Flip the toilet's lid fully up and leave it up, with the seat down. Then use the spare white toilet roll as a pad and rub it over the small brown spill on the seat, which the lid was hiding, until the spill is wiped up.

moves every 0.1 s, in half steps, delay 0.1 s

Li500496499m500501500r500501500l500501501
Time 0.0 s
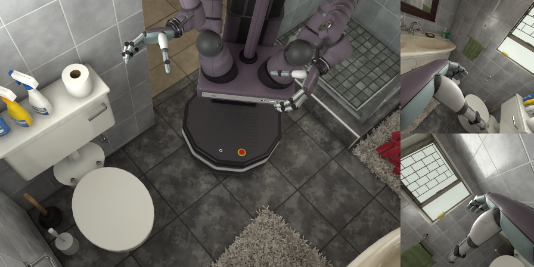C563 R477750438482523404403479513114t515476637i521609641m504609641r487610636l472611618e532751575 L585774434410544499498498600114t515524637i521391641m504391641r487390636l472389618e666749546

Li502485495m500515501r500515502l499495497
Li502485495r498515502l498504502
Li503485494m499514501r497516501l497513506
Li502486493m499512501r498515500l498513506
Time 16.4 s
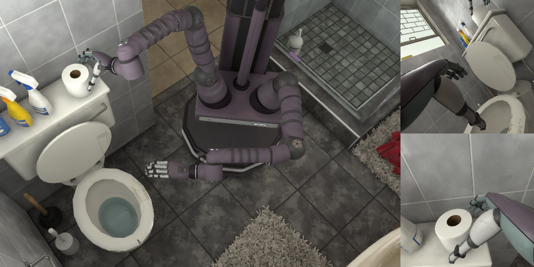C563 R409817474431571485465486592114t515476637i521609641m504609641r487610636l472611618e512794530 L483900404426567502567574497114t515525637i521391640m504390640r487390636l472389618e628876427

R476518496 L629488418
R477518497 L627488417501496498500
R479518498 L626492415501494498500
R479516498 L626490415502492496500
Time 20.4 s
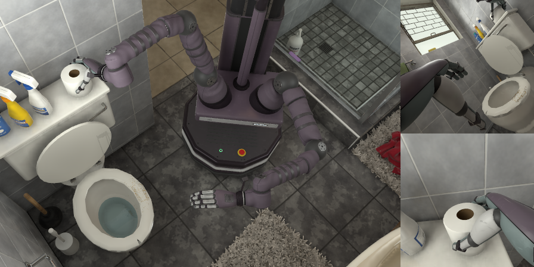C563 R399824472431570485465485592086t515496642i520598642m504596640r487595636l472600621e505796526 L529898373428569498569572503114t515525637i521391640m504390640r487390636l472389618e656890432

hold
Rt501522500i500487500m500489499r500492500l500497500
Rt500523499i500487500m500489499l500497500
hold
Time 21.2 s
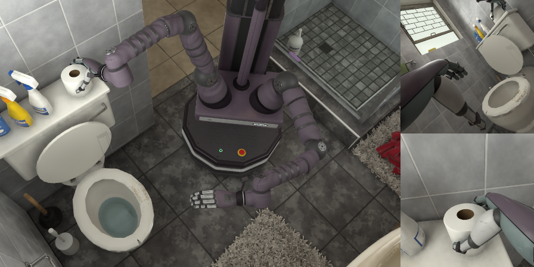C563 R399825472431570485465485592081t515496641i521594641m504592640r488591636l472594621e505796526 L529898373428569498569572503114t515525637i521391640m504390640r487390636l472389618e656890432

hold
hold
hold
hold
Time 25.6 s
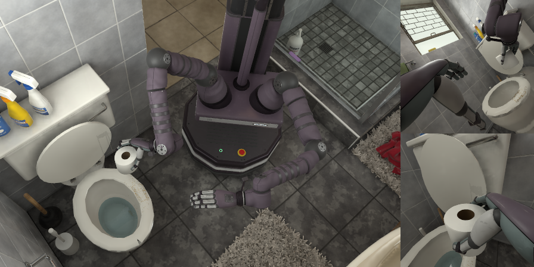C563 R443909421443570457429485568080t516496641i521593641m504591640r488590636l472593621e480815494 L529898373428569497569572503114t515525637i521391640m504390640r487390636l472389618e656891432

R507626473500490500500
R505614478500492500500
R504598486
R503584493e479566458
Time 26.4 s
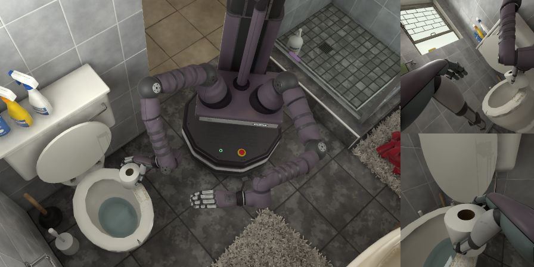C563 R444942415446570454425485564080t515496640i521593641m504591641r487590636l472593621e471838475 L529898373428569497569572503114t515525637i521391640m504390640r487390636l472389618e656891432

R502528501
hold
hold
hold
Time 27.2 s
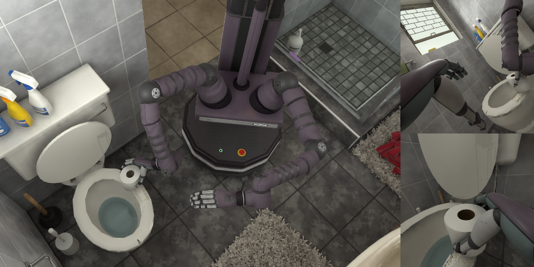C563 R444947415446570453425485564080t515496640i521593641m504591641r487590636l472593621e470843472 L529898373428569498569572503114t515525637i521391640m504390640r487390636l472389618e656891432

hold
R500496500
hold
hold
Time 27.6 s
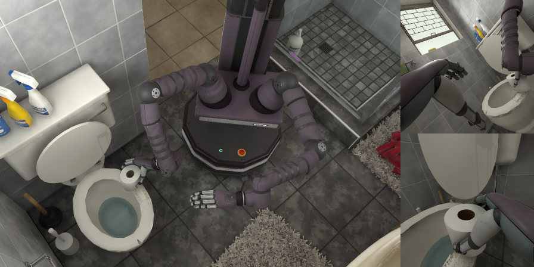C563 R444947415446570453425485564080t515496640i521593641m504591641r487590636l472593621e470843472 L529898373428569498569572503114t515525637i521391640m504390640r487390636l472389618e656891432

hold
R502498501
R502502501
R509504493
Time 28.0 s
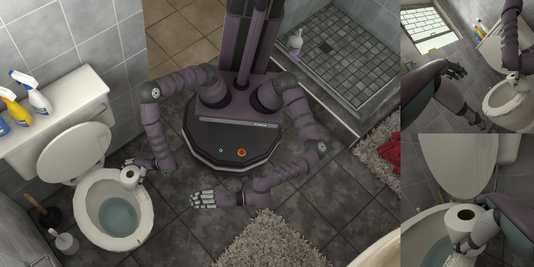C563 R444947415446570453425485564080t515496640i521593641m504591641r487590636l472593621e470843472 L529898373428569498569572503114t515525637i521391640m504390640r487390636l472389618e656891432

R524504480
R540504463
R553504447
R561504435
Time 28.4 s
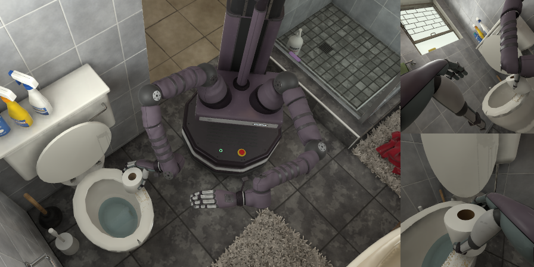C563 R448948411446570453425484564080t515496640i521593641m504591641r487590636l472593621e471845470 L529898373428569498569572503114t515525637i521391640m504390640r487390636l472389618e656891432

R562506427
R558504420
R555502417
R547502420
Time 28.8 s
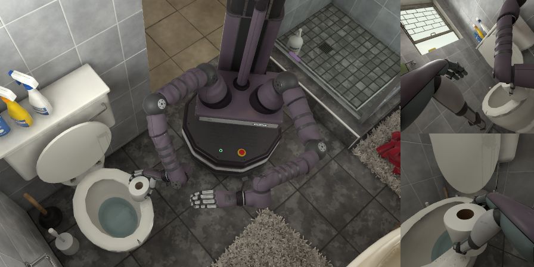C563 R457948400445570454425484564080t515497640i521593641m505591641r487590636l472593621e476850462 L529898373428569497569572503114t515525637i521391640m504390640r487390636l472389618e656891432

R540502428
R526502459498498499500
R516504503497498503500t500524500m499490499
R503504545495498507500
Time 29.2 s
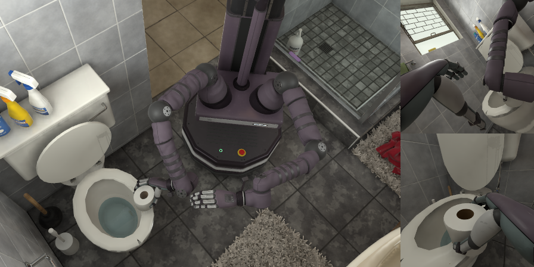C563 R463948390446570454425484564080t515497640i521593641m505591641r488590636l472593621e482854456 L529898373428569497569572503114t515525637i521391640m504390640r487390636l472389618e656891432

R491504577492500509500
R473504593
R456502597494500504500
R441502592498500499500
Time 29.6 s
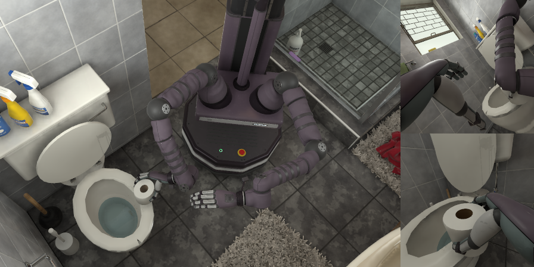C563 R461949400443566451425483564080t517496640i521593641m504591641r487589636l472593621e480852457 L529898373428569498569572503114t515525637i521391640m504390640r487390636l472389618e656891432

R431502584
R425500572502502496500
R431502560502502494500
R449502533503500493500
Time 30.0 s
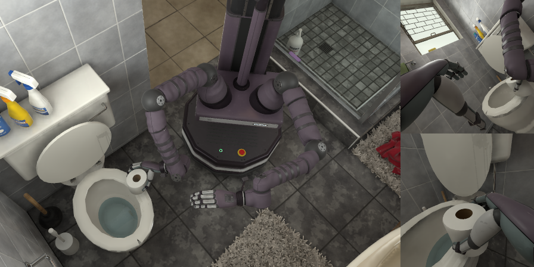C563 R451949412444566451425484564080t517496640i522593641m504591641r487589636l472593621e475847465 L529898373428569498569572503114t515525637i521391640m504390640r487390636l472389618e656891432

R473502497508500491500
R497500462509500489500
R514502432513500486500t497524499
R531502418510500487500
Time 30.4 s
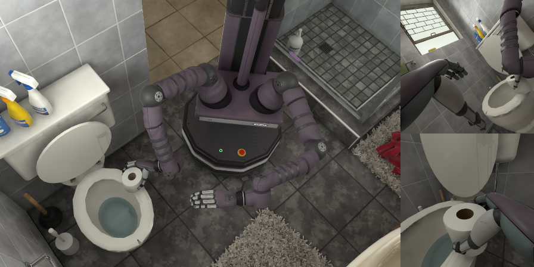C563 R447949412446570454425485564080t517497640i521593641m504591641r487590636l472593621e473844469 L529898373428569498569572503114t515525637i521391640m504390640r487390636l472389618e656891432

R543504414
R553504416501500494500
R557504418496500498500
R557504424496498500500
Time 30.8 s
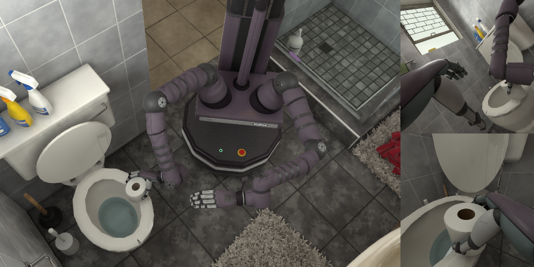C563 R453949399449574456424486564080t516497640i521593641m504591641r487590636l472593621e476847463 L529898373428569498569572503114t515525637i521391640m504390640r487390636l472389618e656891432

R551504433495498502500
R535502463497498503500
R517502501497500503500
R498504540496500505500
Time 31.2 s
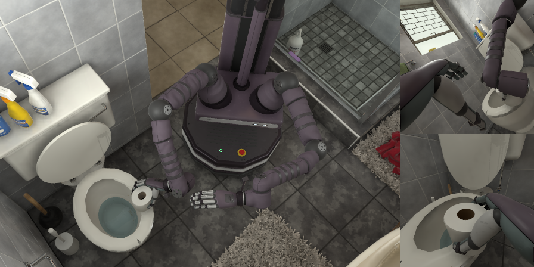C563 R460949389448572455424486564080t516497640i521593641m504591641r487590636l472593621e482852456 L529898373428569498569572503114t515525637i521391640m504390640r487390636l472389618e656891432

R481502570
R466502585498500504500
R453502589
R444502585
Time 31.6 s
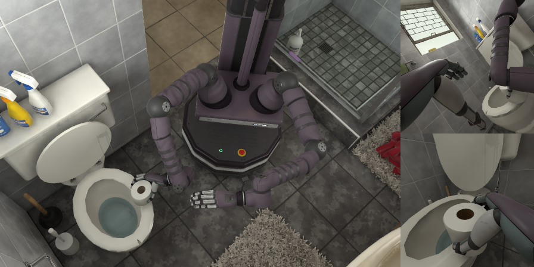C563 R458949398447570453424485564080t516496640i521593641m504591641r487590636l472593621e480849459 L529898373428569498569572503114t515525637i521391640m504390640r487390636l472389618e656891432

R435502581
R427502578
R425502572t496524499m501491499
R428502567
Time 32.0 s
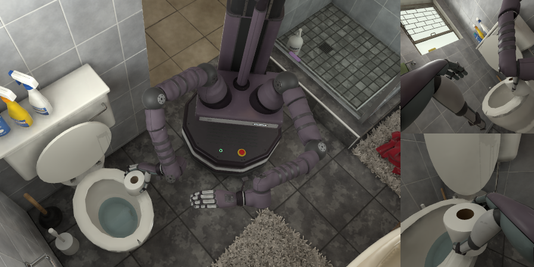C563 R448949410447570453424485564080t516496640i521593641m503591641r487589636l472593621e475844466 L529897373428569498569572503114t515525637i521391640m504390640r487390636l472389618e656891432

R435502559
R452502545
R470502529
hold
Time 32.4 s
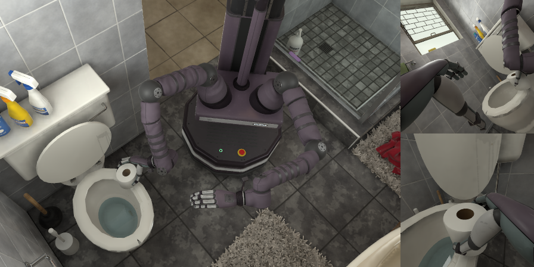C563 R439949418447570453424486564080t516496640i521593641m504591641r487589636l472593621e472841472 L529898373428569498569572503114t515525637i521391640m504390640r487390636l472389618e656891432

hold
hold
hold
hold
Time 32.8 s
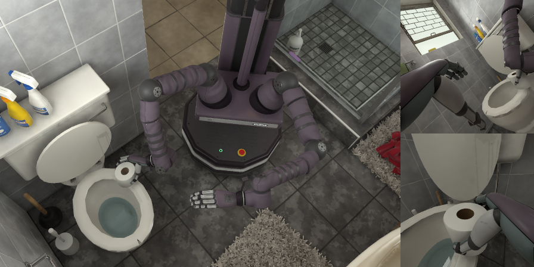C563 R437949420447570453425485564080t516497640i521593641m504591641r487590636l472593621e471840473 L529898373428569498569572503114t515525637i521391640m504390640r487390636l472389618e656891432

hold
hold
hold
hold
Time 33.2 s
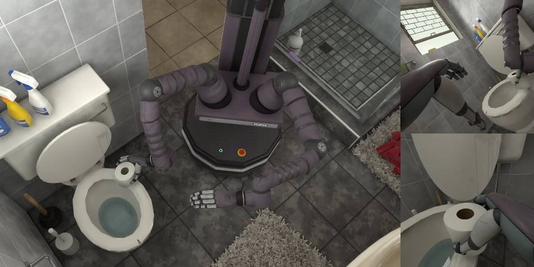C563 R437949420447570453425485564080t516497640i521593641m504591641r487590636l472593621e471840473 L529898373428569498569572503114t515525637i521391640m504390640r487390636l472389618e656891432

hold
hold
hold
Rt495524500r501494499
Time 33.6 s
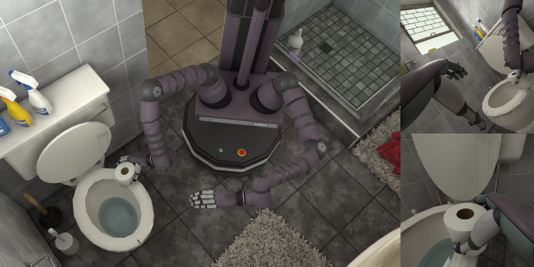C563 R437949420447570453425485564080t516497640i521593641m504591641r487590636l472593621e471840473 L529898373428569498569572503114t515525637i521391640m504390640r487390636l472389618e656891432

hold
hold
hold
hold
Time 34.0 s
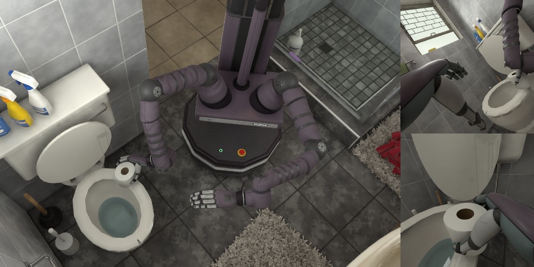C563 R437949420447570453425485564080t516497640i521593641m504591641r488589636l472593621e471840473 L529898373428569498569572503114t515525637i521391640m504390640r487390636l472389618e656891432

hold
hold
hold
hold
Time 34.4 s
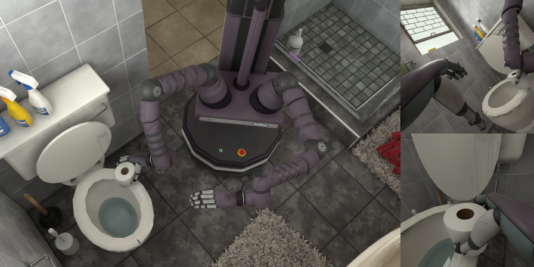C563 R437949420447570453425485564080t516497640i521593641m504591641r488589636l472593621e471840473 L529898373428569498569572503114t515525637i521391640m504390640r487390636l472389618e656891432

hold
hold
hold
hold
